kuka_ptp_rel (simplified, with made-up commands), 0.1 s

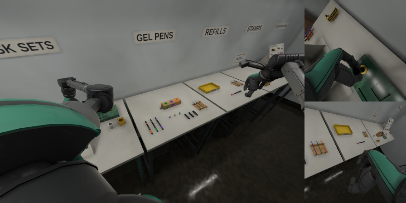R joints 81 -5 -21 26 14 -68 9, 729 -92 268, 0 -1 -100, 100 9 0, 26, tips 16 19 107, 16 76 108, 6 43 75, -10 40 66, -22 39 60. L joints 69 33 96 61 -83 -75 49, 207 765 97, 27 -20 -94, 75 -57 33, 15, tips 18 -25 125, 23 -53 125, 6 -58 126, -9 -41 58, -21 -40 52. Torso joints 361. Base. Head 35 38. Camera 84 51 581, 63 45 -63, 57 -82 -2

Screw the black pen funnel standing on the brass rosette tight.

R: PTP_REL {A1 -0.07, A2 0.03, A3 0.00, A4 0.15, A5 0.00, A6 -0.07, A7 0.01}
R: GRIP(26.8)
L: PTP_REL {A1 -0.04, A2 -0.20, A3 0.30, A4 1.37, A5 3.26, A6 1.54, A7 -12.39}
L: GRIP(0.7)
L: SET_ring({ring_x -0.9, ring_y -0.7, ring_z -0.7})
L: SET_little({little_x -0.6, little_y -1.2, little_z -1.4})
